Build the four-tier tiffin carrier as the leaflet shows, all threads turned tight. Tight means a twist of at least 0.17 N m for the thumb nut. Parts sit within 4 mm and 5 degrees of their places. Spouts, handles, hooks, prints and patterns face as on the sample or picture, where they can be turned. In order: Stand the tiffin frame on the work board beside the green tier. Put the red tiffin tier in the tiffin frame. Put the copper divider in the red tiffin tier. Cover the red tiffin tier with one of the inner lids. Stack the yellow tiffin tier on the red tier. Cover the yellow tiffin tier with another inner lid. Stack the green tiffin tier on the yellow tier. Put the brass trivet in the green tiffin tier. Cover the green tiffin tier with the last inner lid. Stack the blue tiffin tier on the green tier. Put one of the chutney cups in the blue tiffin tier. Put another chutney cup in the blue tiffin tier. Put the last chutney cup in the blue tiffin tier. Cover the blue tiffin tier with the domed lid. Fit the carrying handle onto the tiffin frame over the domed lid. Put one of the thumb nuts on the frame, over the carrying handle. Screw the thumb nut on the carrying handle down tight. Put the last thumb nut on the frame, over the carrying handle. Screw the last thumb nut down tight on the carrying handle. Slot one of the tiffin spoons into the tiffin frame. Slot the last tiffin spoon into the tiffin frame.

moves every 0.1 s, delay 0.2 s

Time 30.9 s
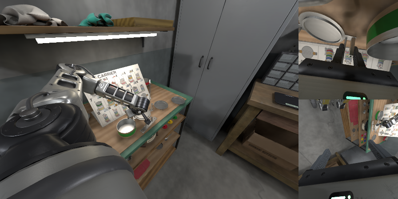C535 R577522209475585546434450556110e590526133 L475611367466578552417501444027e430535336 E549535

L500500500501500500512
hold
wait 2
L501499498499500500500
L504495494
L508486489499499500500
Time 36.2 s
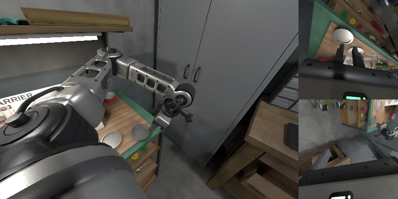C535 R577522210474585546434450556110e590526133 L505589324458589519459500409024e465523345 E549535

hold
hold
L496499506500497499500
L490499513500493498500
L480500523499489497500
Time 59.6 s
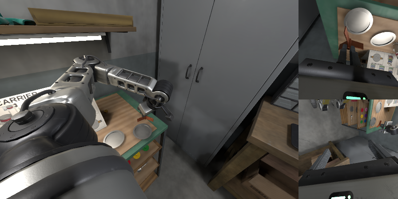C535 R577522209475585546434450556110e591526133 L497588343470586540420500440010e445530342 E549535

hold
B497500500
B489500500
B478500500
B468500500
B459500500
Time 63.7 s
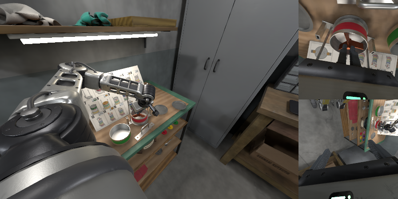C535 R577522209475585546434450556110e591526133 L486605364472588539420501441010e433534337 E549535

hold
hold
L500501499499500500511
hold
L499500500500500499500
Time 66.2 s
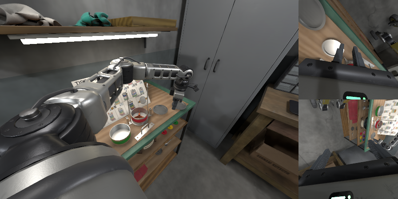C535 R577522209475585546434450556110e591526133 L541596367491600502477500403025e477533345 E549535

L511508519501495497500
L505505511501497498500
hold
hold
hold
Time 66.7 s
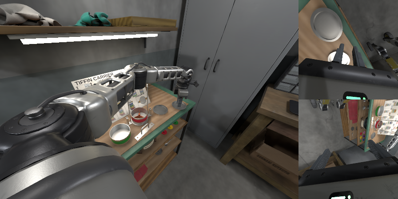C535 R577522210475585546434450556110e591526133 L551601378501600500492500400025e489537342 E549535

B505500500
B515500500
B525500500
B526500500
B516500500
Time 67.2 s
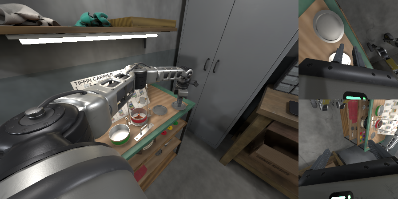C535 R577522209475585547434450556110e591527134 L551601379501600500492500400025e489537343 E549535

hold
hold
L499499500
hold
hold
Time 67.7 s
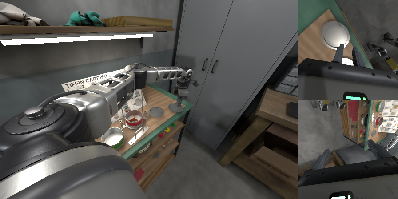C535 R577522210475585546434450556110e591526134 L551601378501600500492500400025e489537342 E549535

hold
hold
hold
L500509500
L500520501
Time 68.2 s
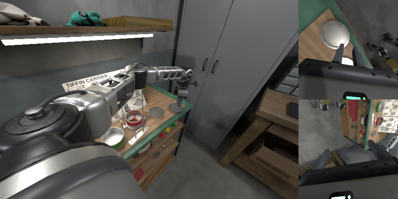C535 R577522209475585546434450556110e591526133 L551601379501600500492500400025e489537342 E549535

L501531501500500501500
L501537500
L500530500
L500518501
L500508500
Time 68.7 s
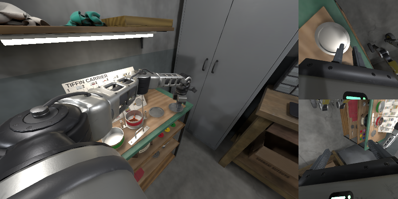C535 R577522209475585546434450556110e591526133 L551613379500600500492500400025e492543340 E549535

hold
hold
hold
L500500500500499500474
hold
hold
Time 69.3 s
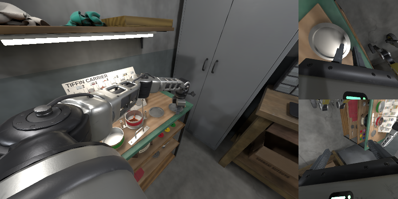C535 R577522209475585546434450556110e591526133 L551618379500600500492500400025e493546339 E549535

hold
L500495500
L500487499
L500482491
L499483477500499500500
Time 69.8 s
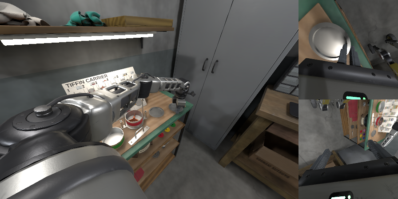C535 R577522209474585546434450556110e591526133 L551618379500600500493500400009e493545339 E549535

L497485464500498500500
L496486454499498500500
L497486449499498500500
L497486447499497500500
L496486446500497501500
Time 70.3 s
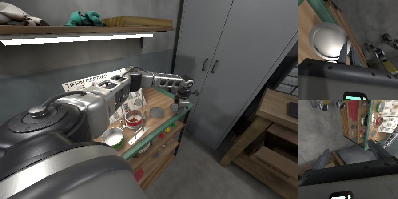C535 R577522210474585546434450556110e591526133 L550609364500600500495500400009e482540344 E549535

L497486447500497501500
L497486447499497500500
L497486447499497500500
L497487450e509492499
L498488454500498500500
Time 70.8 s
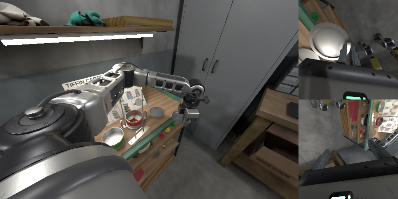C535 R577522210474585546434450556110e591526133 L548601335500600500501500400009e477536345 E549535

L498491464499498500500
L499494476
L499497487500499500500
hold
hold
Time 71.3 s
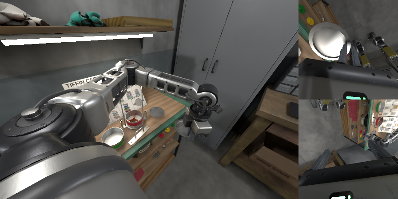C535 R577522210474585546434450556110e591526133 L546595313500600500504500400009e481534344 E549535

hold
B500500504
B500500514
B500500528
R500500501 B500500543
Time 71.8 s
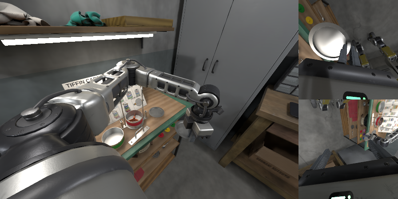C535 R577522210474585546434450556110e591526133 L546595312500600500505500400009e482534344 E549535

B500500555
R500500501 B500500563
L499500500 B500500568
B500500570
B500500568
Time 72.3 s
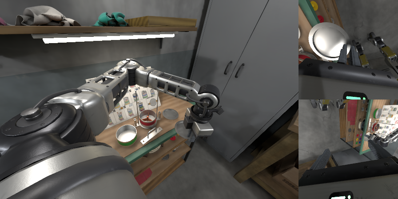C535 R577522210474585546434450556110e591526133 L546595312500600500505500400009e482534344 E549535

B500500562
L500499500 B500500553
B500500542
B500500529
R500500499 L501500500 B500500514
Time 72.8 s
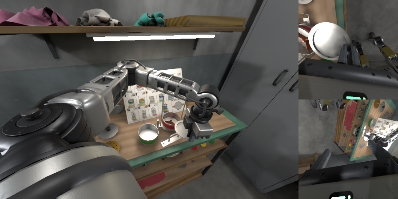C535 R577522210474585546434450556110e591526133 L546595312500600500505500400009e481534344 E549535

L502500499
R500500499
hold
hold
L499501507
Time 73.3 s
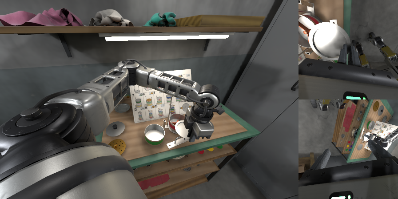C535 R577522210474585546434450556110e591526133 L546595312500600500505500400009e482534344 E549535

L498503515
L496506526
L496509536
L496509540
L497508537
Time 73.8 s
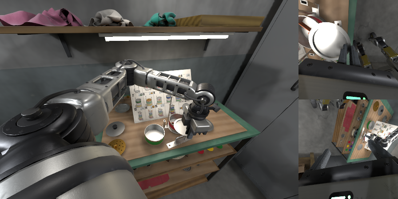C535 R577522210475585546434450556110e591526133 L545597318500600500505500400009e478534345 E549535

L499508528
L499509518
L499509509
L500508503
L501508500
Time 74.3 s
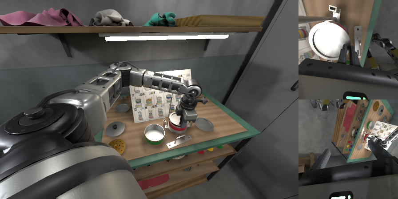C535 R577522210475585546434450556110e591526133 L544602335500600500505500400009e473536345 E549535

L500507499
L500504499
hold
hold
L500501500500500500511
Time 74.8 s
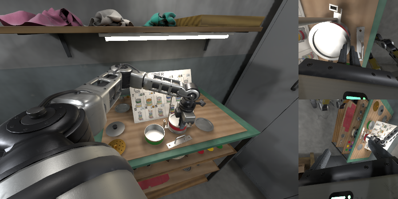C535 R577522210475585546434450556110e591527133 L544606336500600500505500400009e474538345 E549535

hold
hold
hold
L500498500
L500492499
L498487497500501499500
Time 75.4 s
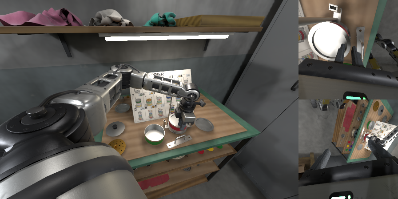C535 R577522210475585546434450556110e591526133 L544606336500600500505500400020e474538345 E549535

L490488489499503497500
L480491481498505495504
L469493476498508493500
L460495475497509492500
L455495484497507491500
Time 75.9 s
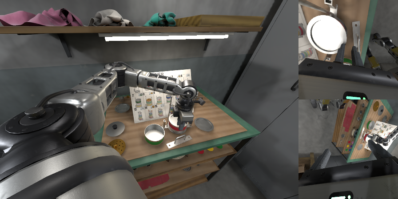C535 R577522210474585546434450556110e591526133 L540601331505600499500499400024e467536345 E549535

L452494496497505490500
L452494509497504491500
L454494518497502492500
L456494523497501492500
L456495525498501492500
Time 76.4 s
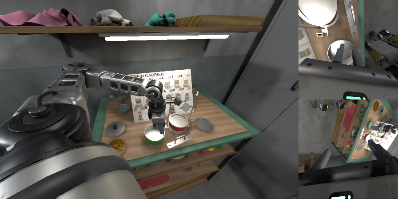C535 R577522210474585546434450556110e591527133 L515597326522597493487495401024e432534337 E549535

L455495526498501493500e460496460
L456494527498500493500e469499464
L459494530498500493500e478501471
L461495533499500494500e486501479
L464496536499499496500
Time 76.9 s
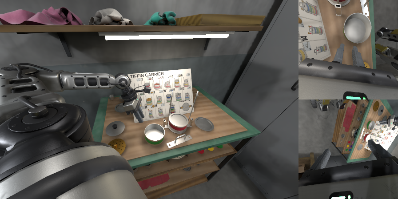C535 R577521210474585546434450556110e591526133 L491593340536592488486493401024e407531316 E549536

L467496540500498497500
L471496544501498497500
L474497546501497498500
L476497547500497499500
L476497548500497499500
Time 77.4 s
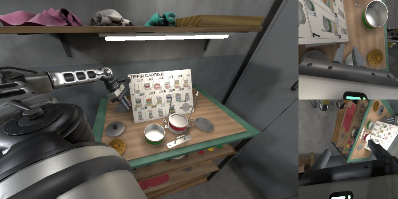C535 R577522210474585546434450556110e591526133 L471591362545588488488493401024e404531311 E549535

L477498548501496499500
L479498548501495499500
L486499548502493500500
L496500546502492500500
L514502539502490501500
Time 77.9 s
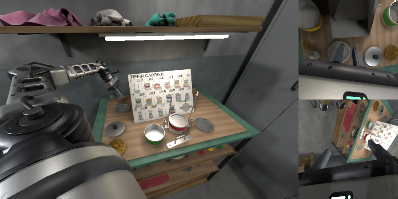C535 R577522210475585546434450556110e591526133 L459589388549587491494493400024e414532324 E549535

L530504532503489502500
L541505525503490502500
L547505520502491502500e523499514
L545505516502492502500e523497514
L539504513502494502500
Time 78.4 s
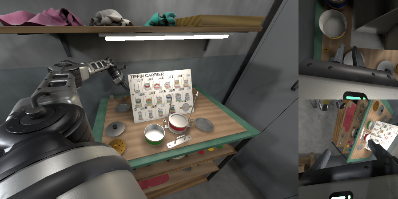C535 R577522210475585546434450556110e591526133 L469590408548588503512497401024e429534336 E549535

L527503508501496502500
L516501504
L507500502501499500500
hold
L500500500
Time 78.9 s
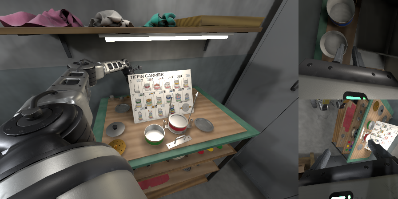C535 R577522210474585546434450556110e590527133 L487593414544589510521500402024e440534341 E549535

hold
L500502500
L500510500499500500500
L500519499
L500530499
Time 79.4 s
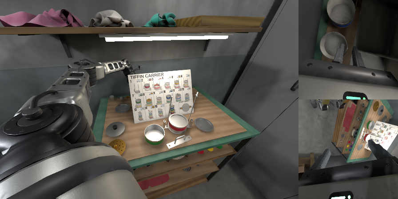C535 R577522210475585546434450556110e590527133 L488594414545589510522500402024e440534341 E549535

L499536499
L500530499
L500519500
L500508500
hold
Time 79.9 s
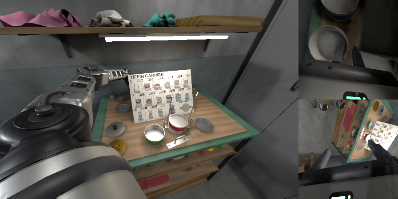C535 R577522210475585546434450556110e590527133 L488610413545589510522500402024e444540342 E549535

hold
hold
L500500500500500500476
hold
hold
hold
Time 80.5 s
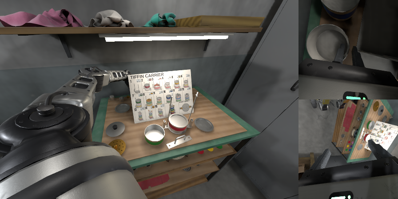C535 R577522210475585546434450556110e590527133 L488610413545589510522500402007e444540342 E549535

L499496500
L499488499
L493482495500498500500
L484480486500497501500
L473481477499495501500
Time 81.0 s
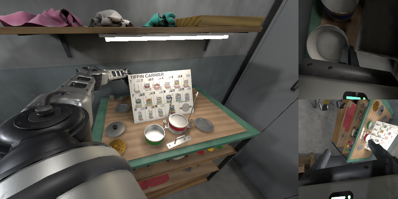C535 R577522210474585546434450556110e590527133 L487607413544589510522499403004e443539341 E549535

L466483470498494500500
L462484467498494500500
L462483467499494500500e456497464
Re501502500 L463482466498493501500e461501462
L465481464497493501500
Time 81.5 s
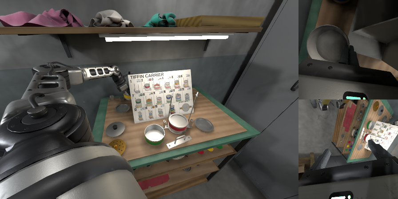C535 R577522210474585546434450556110e591527133 L470597398542590512533498406004e420533329 E549535

L472480461496493503500
L483478456494492505500
L499477455491491507500
L514477456490492508500e496495492
L525479459489493508500e501499502
